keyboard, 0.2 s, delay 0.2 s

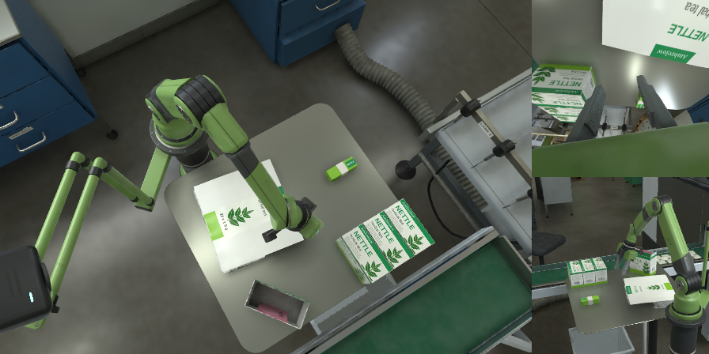R 112 955 183, 32 94 14, -72 14 68, 52. Camera 1910, 0 96 29, 100 0 0

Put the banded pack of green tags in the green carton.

> d16 f14 w37 i9 e4 l8
